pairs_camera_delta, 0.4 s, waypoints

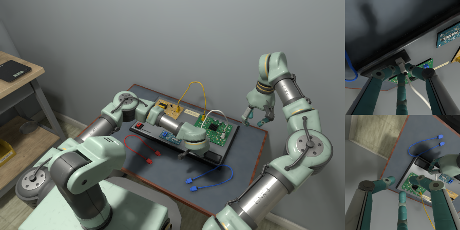R 303 21 856, -1 71 70, -87 -36 35, 36, tips 0 -26 146, 23 13 146, -22 13 146. L 127 146 1033, 19 26 94, -90 -34 28, 6, tips 0 14 148, 5 -8 146, -7 -7 146. Base. Camera 1744, 1 -71 -71

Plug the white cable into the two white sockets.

R: position x=+1 y=+0 z=+1 rotation rx=+0.0 ry=+0.0 rz=+0.1 grip=-1 thumb thumb_x=+0 thumb_y=+0 thumb_z=+0 index index_x=+0 index_y=+0 index_z=+0 middle middle_x=-1 middle_y=+0 middle_z=+0 | L: position x=-2 y=+18 z=+15 rotation rx=-0.5 ry=-0.1 rz=+0.2 grip=+23 thumb thumb_x=+0 thumb_y=-37 thumb_z=-26 index index_x=-13 index_y=+30 index_z=-16 middle middle_x=+13 middle_y=+29 middle_z=-14 | base forward=+0 left=+0 turn_left=+0.0
